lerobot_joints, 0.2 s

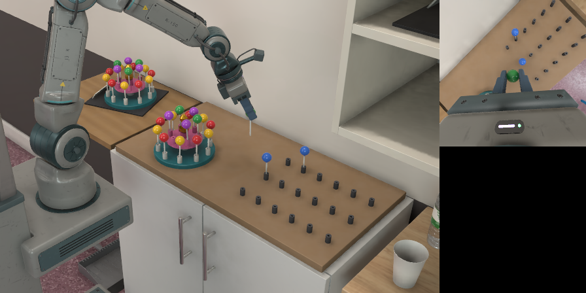R joints -4 8 -35 117 5 30 4, 490 -245 221, 37 -25 -89, -61 -79 -3, 25. Torso joints 461. Base. Camera -565 -1136 976, 61 58 -53, 69 -72 1
{"j1.pos": -3.7, "j2.pos": 8.3, "j3.pos": -35.0, "j4.pos": 116.7, "j5.pos": 5.5, "j6.pos": 30.0, "j7.pos": 3.9, "grip.pos": 23, "t1.pos": 460.7, "forward.pos": 0.0, "left.pos": 0.0, "turn_left.pos": 0.0}

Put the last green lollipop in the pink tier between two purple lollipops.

{"j1.pos": -14.4, "j2.pos": 0.0, "j3.pos": -36.1, "j4.pos": 121.8, "j5.pos": -12.9, "j6.pos": 33.7, "j7.pos": 28.9, "grip.pos": 18, "t1.pos": 460.6, "forward.pos": 0.0, "left.pos": 0.0, "turn_left.pos": 0.0}
